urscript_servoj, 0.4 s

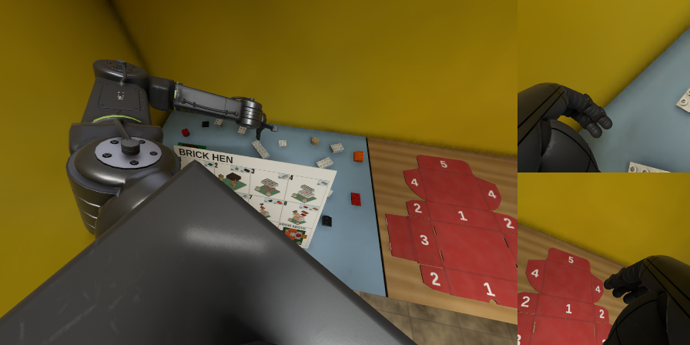R joints -3 116 17 119 -84 59 -140, 461 -331 1263, 0 0 -100, 100 0 0, 81, tips 13 -10 103, 18 89 104, 3 90 105, -11 90 102, -24 88 86. L joints 58 72 -88 114 28 -64 90, 473 351 937, 0 0 -100, -89 -46 0, 48, tips 13 -9 105, 20 -69 105, 6 -70 105, -8 -34 56, -18 -33 50. Torso joints 832. Base. Head 40 61. Camera 102 42 1484, 36 31 -88, 65 -76 0
servoj([-0.0513, 2.0163, 0.3041, 2.0764, -1.4612, 1.0297, -2.4459]) # right
rq_move(0) # right
set_thumb([0.013, -0.010, 0.103]) # right
set_index([0.018, 0.089, 0.104]) # right
set_middle([0.003, 0.090, 0.105]) # right
set_ring([-0.011, 0.090, 0.102]) # right
set_little([-0.024, 0.088, 0.086]) # right
servoj([1.0192, 1.2545, -1.5358, 1.9978, 0.4963, -1.1137, 1.5785]) # left
rq_move(105) # left
set_thumb([0.013, -0.009, 0.105]) # left
set_index([0.020, -0.069, 0.105]) # left
set_middle([0.006, -0.070, 0.105]) # left
set_ring([-0.008, -0.034, 0.056]) # left
set_little([-0.018, -0.033, 0.050]) # left
set_torso([0.832])
set_base([0.000, 0.000, 0.0000])
set_head([0.7054, 1.0695])

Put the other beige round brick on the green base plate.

servoj([-0.0501, 2.0151, 0.3034, 2.0768, -1.4612, 1.0304, -2.4463]) # right
servoj([1.1437, 1.0045, -1.5672, 1.7019, 0.7699, -0.7598, 0.8872]) # left
rq_move(104) # left
set_index([0.020, -0.070, 0.105]) # left
set_base([0.000, 0.000, -0.0006])
set_head([0.7038, 1.0693])
